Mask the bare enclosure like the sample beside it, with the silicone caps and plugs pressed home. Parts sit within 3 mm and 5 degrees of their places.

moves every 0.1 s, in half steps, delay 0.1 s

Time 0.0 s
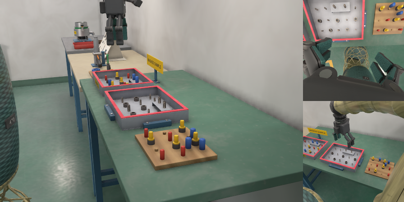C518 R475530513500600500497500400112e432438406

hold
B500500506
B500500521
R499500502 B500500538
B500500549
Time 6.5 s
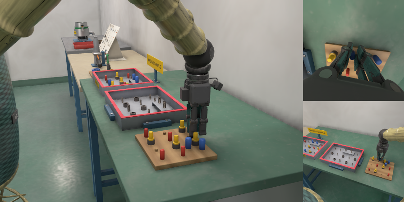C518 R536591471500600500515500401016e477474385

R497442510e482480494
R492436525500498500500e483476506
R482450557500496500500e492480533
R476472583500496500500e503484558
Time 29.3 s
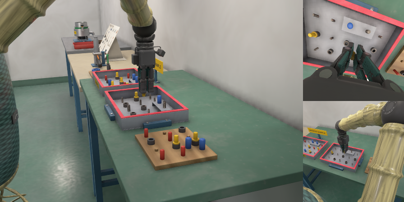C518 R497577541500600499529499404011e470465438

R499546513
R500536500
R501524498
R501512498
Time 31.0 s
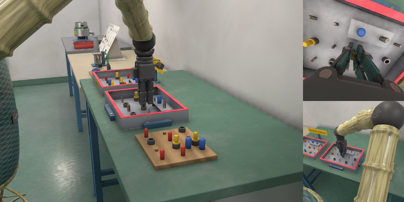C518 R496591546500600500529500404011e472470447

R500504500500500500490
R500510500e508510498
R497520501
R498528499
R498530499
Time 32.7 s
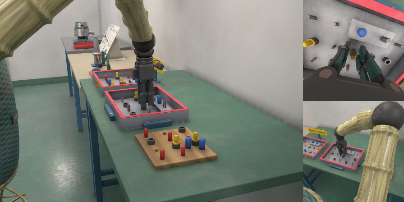C518 R496591546500600500529500404026e473471447

hold
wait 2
R499500497
hold
R500500500
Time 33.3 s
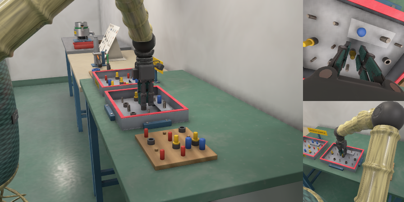C518 R496592546500600500529500404026e473471447

hold
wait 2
R500484500
R499464497e497488482
R500448484
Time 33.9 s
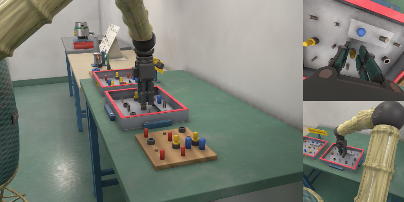C518 R496589546500600500529500404026e472470446

R502446466
R504460439
R505480414e497476419
R506494404e501482412
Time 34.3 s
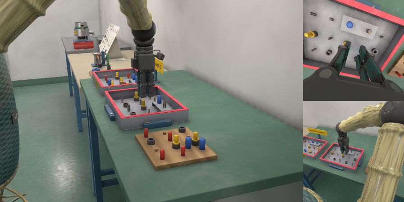C518 R497580536501600500529500404026e470464437

R507498402e497484415
R505498403e495484415
R505500403e492488416
R506500401e489490417
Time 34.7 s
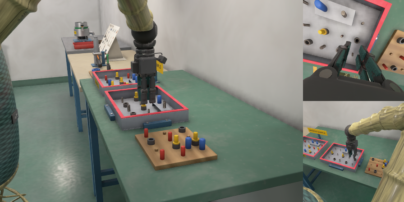C518 R498579514500600500529500404026e469460417

R505500403e486492417
R505500405e484494418
R506500408e483496420
R505504417e485500428
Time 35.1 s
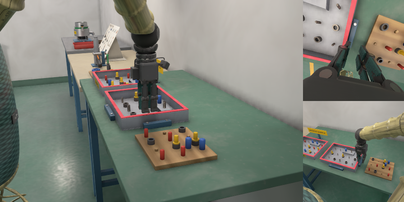C518 R499579493500600501529500404026e466458398

R504506428e488502439
R503508444
R502510457
R501514475
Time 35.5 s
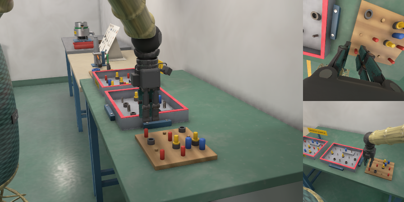C518 R500581478500600500529500404026e463459384

R500516488
hold
R500502500
hold
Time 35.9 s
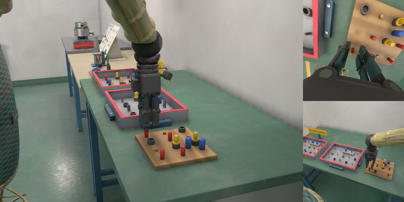C518 R500583475500600500529500404026e463459382

hold
R502516501
R500532500
R500540500e518516509
R500536500
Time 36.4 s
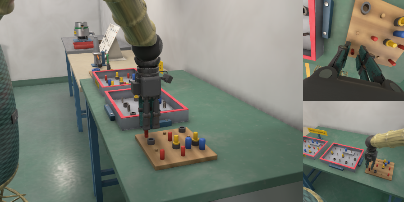C518 R500587475500600500529500404026e465460383

R500522500
hold
hold
hold
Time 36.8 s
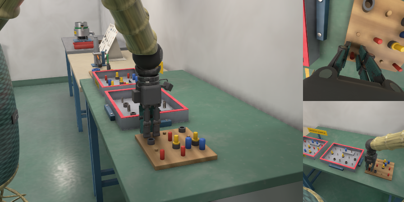C518 R500592475500600500529500404026e467462385

R500500500500500500484
hold
hold
hold
